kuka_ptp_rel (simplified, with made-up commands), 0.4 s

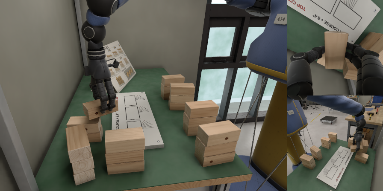R joints 108 16 -126 77 -63 23 44, 917 -100 158, 0 0 -100, -29 96 0, 55, tips 0 -39 177, 15 39 178, -15 39 178. Torso joints 645. Base. Camera 961 539 486, -29 -86 -43, -95 32 0

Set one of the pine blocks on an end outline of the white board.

PTP_REL {A1 0.94, A2 2.10, A3 1.11, A4 6.62, A5 0.14, A6 -2.80, A7 -13.01}
GRIP(39.9)
SET_torso({t1 -1.2})
